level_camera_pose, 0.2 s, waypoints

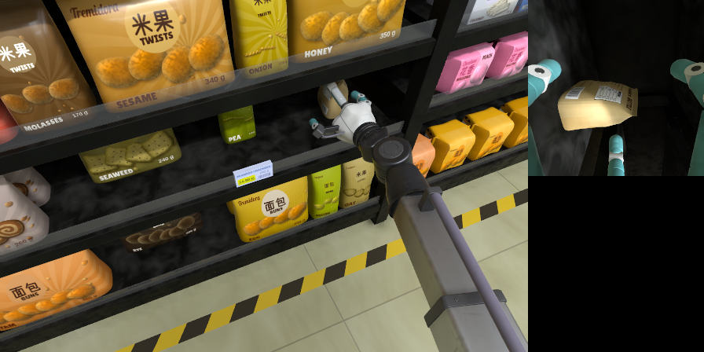R 130 499 674, -34 9 93, 55 -79 28, 120, tips 0 -68 146, 59 34 147, -59 34 147. Camera 1004, -4 75 66, 100 6 0
R533625418466509593555421528120t500500500i500500500m500500500

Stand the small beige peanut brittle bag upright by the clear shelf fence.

R539624421467508594556421527120
